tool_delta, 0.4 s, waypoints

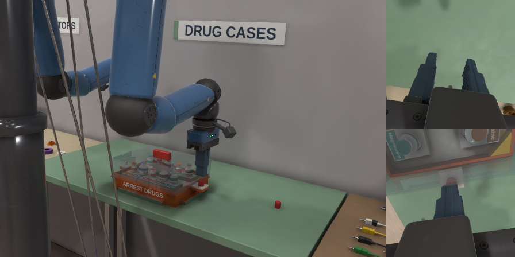R 42 363 998, 0 100 0, 53 0 85, 0. L -245 326 1365, 0 100 1, -53 1 -85, 38. Base. Camera 449, 1 23 97, 100 -5 0

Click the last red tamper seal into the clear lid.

R413539497500500551537 L500499501
